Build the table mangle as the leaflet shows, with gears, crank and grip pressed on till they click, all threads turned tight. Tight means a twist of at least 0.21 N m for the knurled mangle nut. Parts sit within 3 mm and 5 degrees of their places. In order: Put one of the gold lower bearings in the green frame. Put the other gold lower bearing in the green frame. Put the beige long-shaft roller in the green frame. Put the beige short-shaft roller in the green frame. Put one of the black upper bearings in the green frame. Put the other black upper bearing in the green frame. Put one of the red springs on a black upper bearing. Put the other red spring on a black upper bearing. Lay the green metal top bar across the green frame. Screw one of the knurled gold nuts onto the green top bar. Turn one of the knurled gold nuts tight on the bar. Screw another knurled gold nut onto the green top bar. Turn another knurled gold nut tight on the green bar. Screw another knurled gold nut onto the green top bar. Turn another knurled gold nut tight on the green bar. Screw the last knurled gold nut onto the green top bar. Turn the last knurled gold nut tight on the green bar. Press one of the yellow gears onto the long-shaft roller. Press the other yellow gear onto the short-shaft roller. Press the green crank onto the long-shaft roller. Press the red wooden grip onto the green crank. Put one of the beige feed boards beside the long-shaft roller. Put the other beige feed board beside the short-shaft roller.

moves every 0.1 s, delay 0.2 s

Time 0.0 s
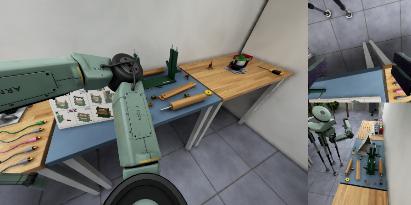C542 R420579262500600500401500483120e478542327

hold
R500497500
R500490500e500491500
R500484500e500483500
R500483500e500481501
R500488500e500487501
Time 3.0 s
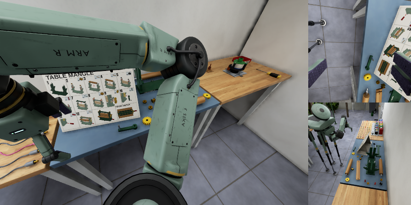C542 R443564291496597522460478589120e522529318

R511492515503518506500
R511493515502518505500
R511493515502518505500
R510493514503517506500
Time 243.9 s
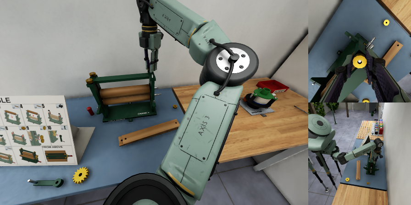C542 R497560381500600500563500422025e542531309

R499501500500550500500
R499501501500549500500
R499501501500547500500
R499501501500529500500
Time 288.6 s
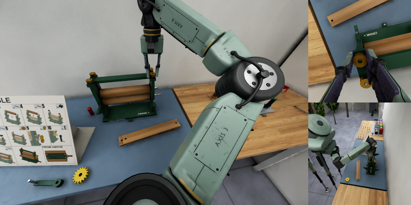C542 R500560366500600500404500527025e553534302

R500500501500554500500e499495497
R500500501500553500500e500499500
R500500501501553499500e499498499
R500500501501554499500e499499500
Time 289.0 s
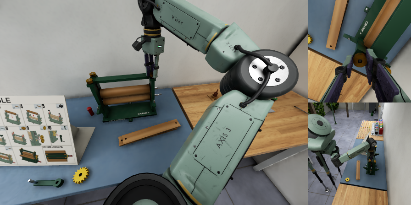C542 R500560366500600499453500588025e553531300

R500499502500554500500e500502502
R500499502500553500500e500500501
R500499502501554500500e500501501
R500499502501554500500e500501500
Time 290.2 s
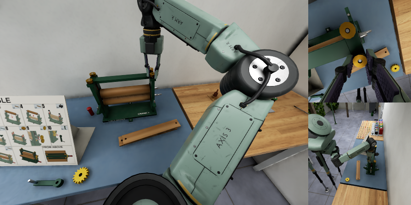C542 R500560366500600499592500461025e553531301

R502499502500553499500e498497499
R502499501500554500500e499498499
R502499501501554499500e500501501
R502499501500554499500e499499500
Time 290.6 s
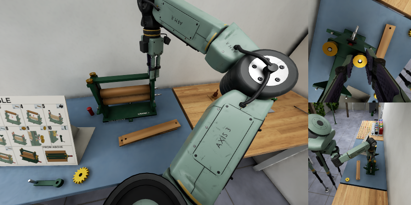C542 R500560366499600499535500406025e553531300

R502499501500554500500
R502499501500550499500e496487491
R502499500500531499500
R501499500500511499500
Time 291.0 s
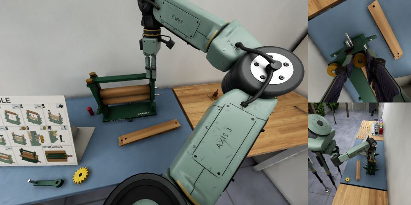C542 R500560366500600500458499409025e552528298

hold
hold
R501499500500501500511
R501499500500498500500
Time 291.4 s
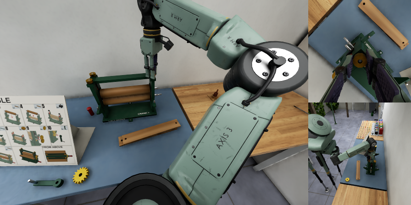C542 R500560366500600499449500414025e552527298

R501499500500478500500
R500499500500457500500e504516512
R500500500500448500500
R500500500500447500500
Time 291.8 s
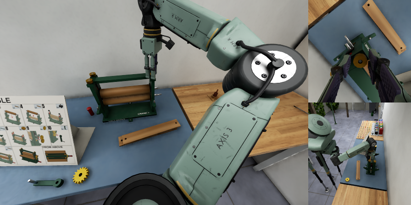C542 R500560366500600500479500402036e553531300

R500500500500447499500
R500500500500447500500
R500500500500447500500
R500500500500447500500e500508505
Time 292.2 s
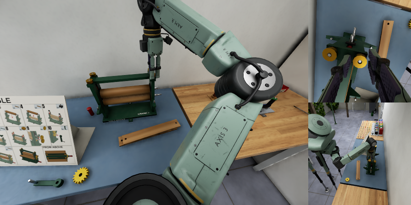C542 R500560366500600500557500418036e554538305

R499500500500445500500e500503502
R500500500500447500500e500500500
R500500500500447500500e500500500
R500500500500447500500e500500500
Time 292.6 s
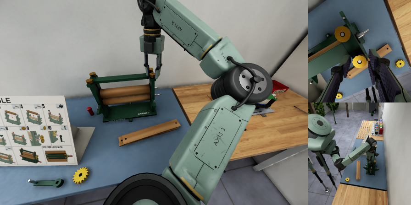C542 R500560366500600500599500485036e554540306

R500500500500447500500e500500500
R500500500500446500500e500500499
R500500500500445500500e500500500
R500500500500446500500e500500500
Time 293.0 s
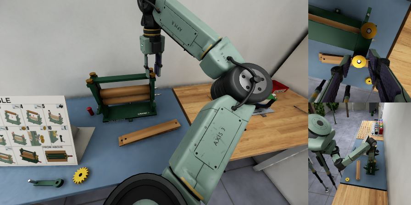C542 R500560366500600500579500562036e554540306

R500500500500447500500e500499500
R501500500500447500500e500499500
R500500500500447500500e500500500
R500500500500446500500e500500500
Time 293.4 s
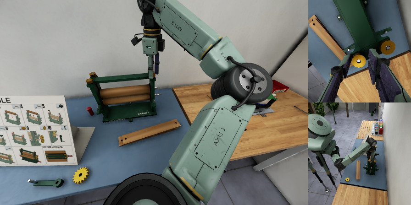C542 R500560366500600500509500600036e554540306

R500500500500446500500e500500500
R500500500500446500500e500500500
R500500500500446500500e500500500
R500500500500446500500e499499501
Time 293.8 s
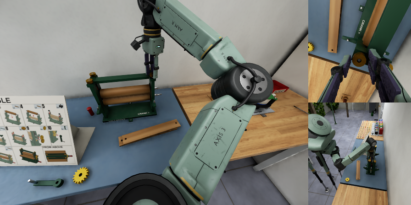C542 R500560366500600500433500575036e554540306

R500500500500447500500e500500500
R500500500500447500500e500500500
R500500500500446500500e499499500
R500500500500450499482e499499500
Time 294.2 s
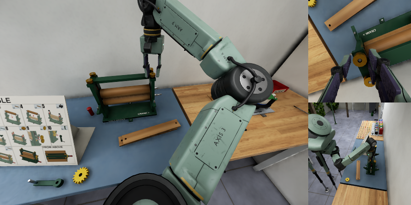C542 R500560366500600500400500502036e554540306

R500500500500469499500
R500500500500492500500
R500500500500520500500
R501500500500543500500e500485490
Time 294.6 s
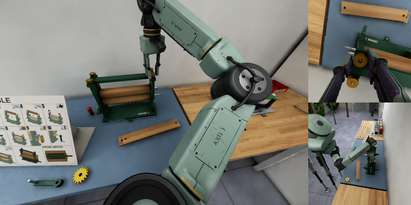C542 R500560366500600500410500456026e554540307

R501500500500552500500
R500500500500553500500
R500500501500554500490
R500500501500554500500e498491494
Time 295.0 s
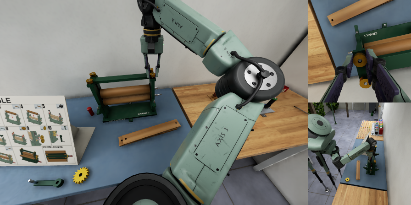C542 R500560366500600500403500526025e553534302

R500500501501554500500e499496497
R500500501501554500500e500499499
R500500501500554500500e499498499
R500500501500554500500e499499500
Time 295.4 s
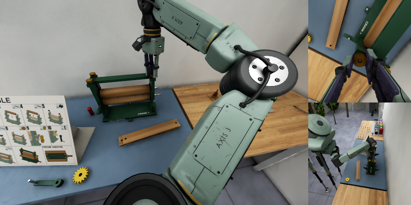C542 R500560366500600500453500588025e553531300

R500500502501554499500e500501501
R500500502500554499500e500500500
R500500502501554500500e500502502
R500500502501553500500e500501501
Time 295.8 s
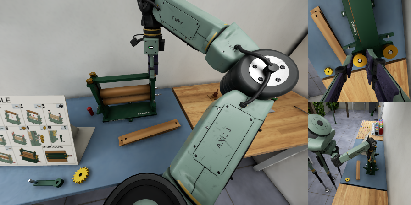C542 R500560366500600499532501595025e553531300

R500500502501553500500e500500501
R501500502501553500500e500498498
R501500502501554500500e500499499
R501500502501554499500e500501501
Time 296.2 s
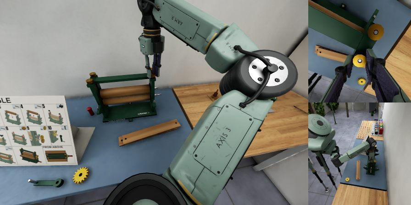C542 R500560366500600499591501542025e553531300

R501500502501554499500e499499500
R501499502501553499500e500501501
R501499502500554499500e499500501
R502499502500555499500e499500501
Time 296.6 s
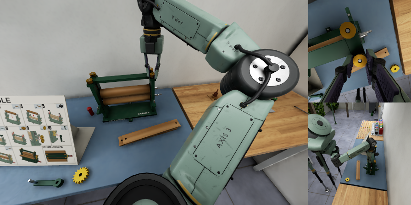C542 R500560366500600500593500463025e553531300

R502499502500554499500e499497499
R502499502500553499500e499498499
R502499501500554499500e499501501
R502499501500555499500e499499500
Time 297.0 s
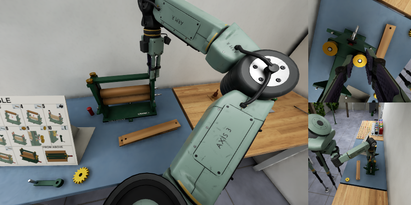C542 R500560366499600500537500407025e553531300

R502499501500554499500
R502499501500550499500e495487492
R501499501500531499500
hold
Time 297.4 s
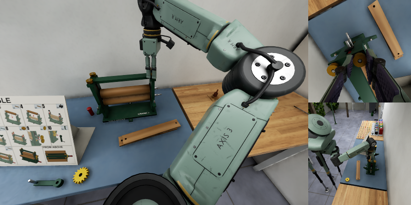C542 R500560366499600500458500409025e552528298

hold
hold
R501499501500501500511
R501499501500498500500
R501499500500479499500
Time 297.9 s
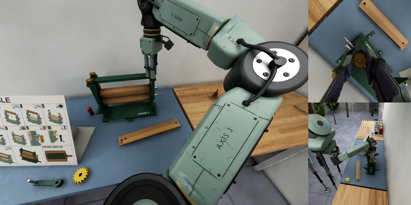C542 R500560366500600500450500414025e552527298

R501500500500457500500
R500500500500448500500e505520514
R500500500500447500500
R500501500500447500500
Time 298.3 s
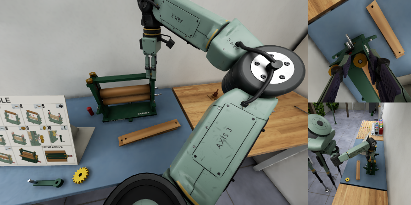C542 R500560366500600500490500401036e553532301

R500501500500447499500
R499500500500447499500
R499500500500446500500e499507506
R500500500499446500500e500501501
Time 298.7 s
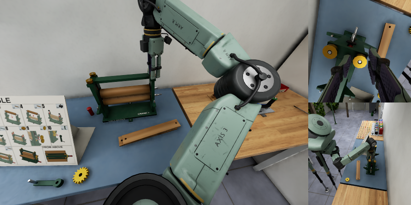C542 R500560366500600500565500424036e554539306

R501500500500445500500e500500500
R500500500500445500500e500500500
R500500500500446500500e500500500
R500499500500448500500e500499500
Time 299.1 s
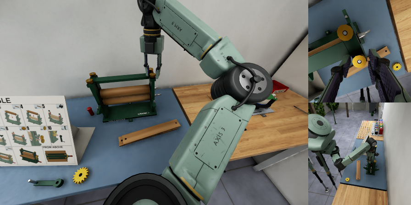C542 R500560366500600500600500497036e554540306

R500500500500446500500e500500500
R500500500500446500500e500500500
R500500500500447500500e500500500
R500500500500446500500e500500500
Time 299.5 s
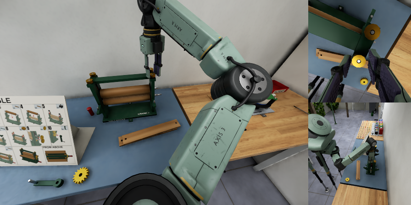C542 R500560366500600500572500570036e554540306

R500500500500445500500e500500500
R500500500500447500500e500500500
R500500500500447500500e500500500
R500500500500446500500e500500500
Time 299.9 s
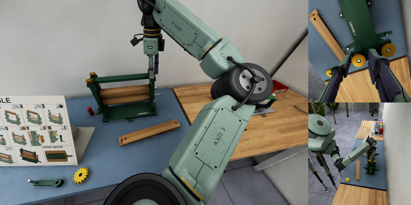C542 R500560366500600500498500600036e554540306

R500500500499447500500e499499500
R500500500499447500500e499499500
R500500500500447500500e500500500
R500500500500447500500e500500500
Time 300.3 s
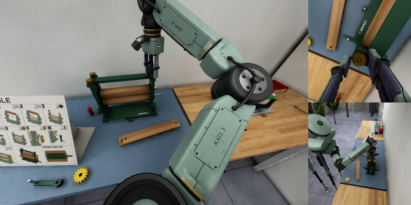C542 R500560366500600499425500567036e554540306

R500500500500446500500e500500500
R500500500500447500500e500500500
R500500500500449500482e500500500
R500500500500468500500
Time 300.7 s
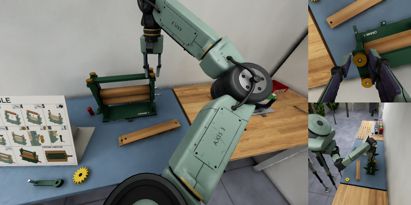C542 R500560366500600500400500491036e554540306

R500500500500491500500
R500500500500520500500
R501500501500543500500e500485489
R501500500500552500500
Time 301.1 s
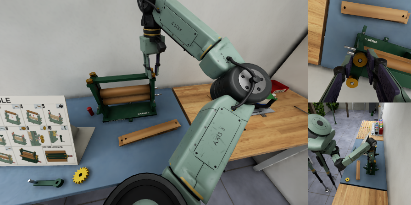C542 R500560366500600500408500460026e554539306

R501500500500555499500
R501500500500554499490
R501500500500554499500e499491494
R500500500500554499500e499496498
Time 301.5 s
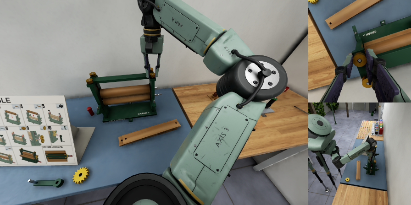C542 R500560366500600500406500535025e553532301

R500500500500553499500e499499500
R500500501500553499500e498497499
R500500501500554499500e499498499
R500500501500555500500e500501501
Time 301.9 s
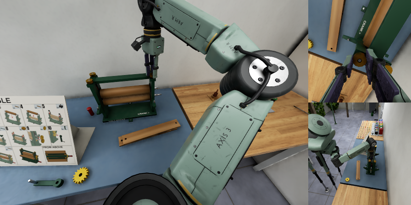C542 R500560366500600500461500592025e553531300

R500499501500553500500e499500500
R500499501500553500500e499502502
R500499502500555500500e499500501
R500499502500554500500e499500501
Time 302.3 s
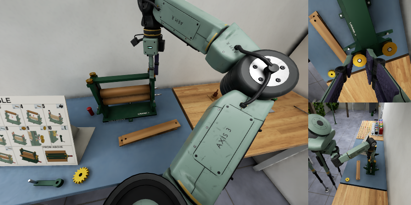C542 R500560366500600500541500591025e553531300

R500499502501554500500e499498500
R500499502501553499500e499499500
R500499502501554499500e499500501
R501499502501554499500e499498500
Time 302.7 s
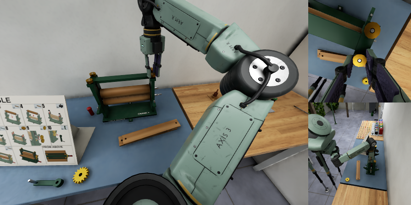C542 R500560366500600499595500532025e553531300

R501499502501554499500e500500501
R501499502501554499500e499500501
R501499502500554499500e499500501
R501499502500553499500e498497499
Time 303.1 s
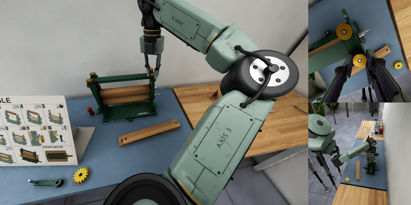C542 R500560366500600500588500452025e553532300

R501499502500553499500e498497499
R502499502500554499500e499500501
R502499502500554499500e499498499
R502499501500555499500
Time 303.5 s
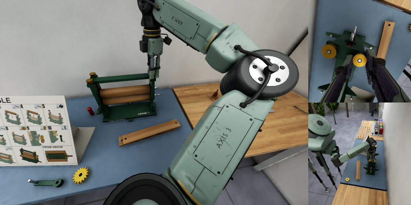C542 R500560366500600499527500404025e553531300

R502499501500550499500e496487492
R502499501500532499500
hold
hold
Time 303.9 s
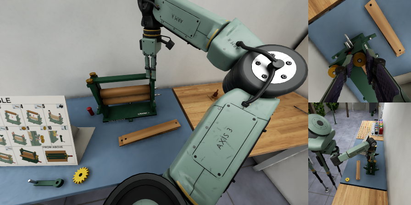C542 R500560366499600500454499411025e552528298

R502499501500500499500
R502499501500500499511
R502499501500501499500
R501499500500498499500
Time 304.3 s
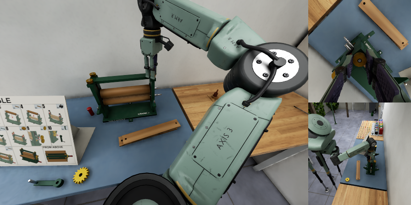C542 R500560366500600500450499414025e552527298

R500499499500478500500
R499500500500458500500
R500501501500449500500e504520513
R500500500500448500500
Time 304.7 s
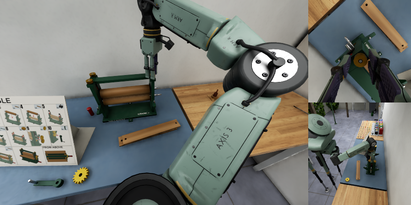C542 R500560366500600500470500405036e553530300

R500500500500447500500
R500500500500446500500
R500500500500447500500
R500500500500447500500e500508506
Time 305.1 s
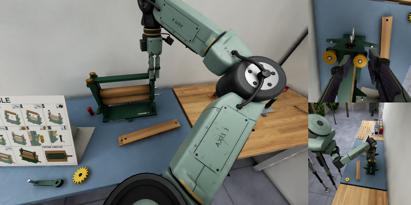C542 R500560366500600500547500412036e554538305

R500500500500448500500e499502503
R500500500500448499500e499500501
R500500500500448500500e499499500
R500500500500447500500e500499499
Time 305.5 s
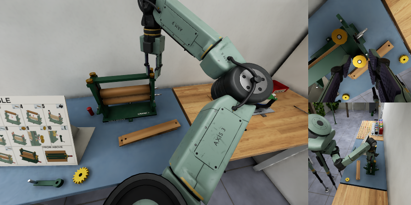C542 R500560366500600500596500473036e554540307

R500500500500447500500e500500500
R500500500500447500500e500500500
R500500500500447500500e500500500
R500500500500447500500e500500500
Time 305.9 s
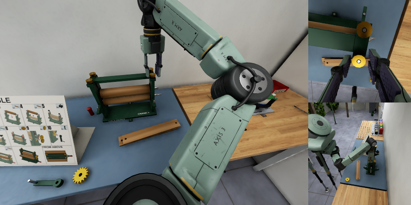C542 R500560366500600500586500551036e554540306

R500500500500446500500e500500500
R500500500500447500500e500500500
R500500500500447500500e500499500
R500500500500447500500e500499500
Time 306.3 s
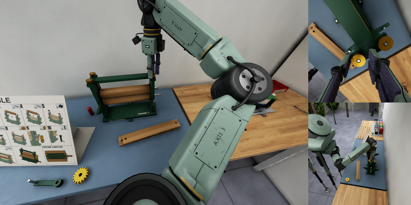C542 R500560366500600500523500597036e554540306

R500500500500447500500e500500500
R500500500500448500500e500500500
R500500500500447500500e500500500
R500500500500447500500e500500500
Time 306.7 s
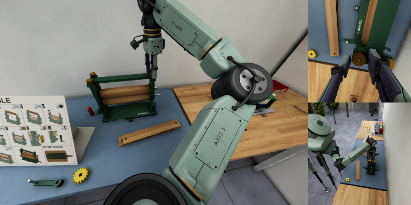C542 R500560366500600500445500584036e554540306

R500500500500446500500e500500500
R500500500500447500500e500500500
R500500500500448499500e500500500
R500500500500451499482e500500500
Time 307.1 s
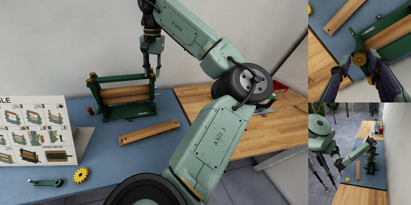C542 R500560366500600500402500518036e554540306

R500500500500468500500
R500500500500491500500
R500500500500518500500e500492494
R501500500500541500500
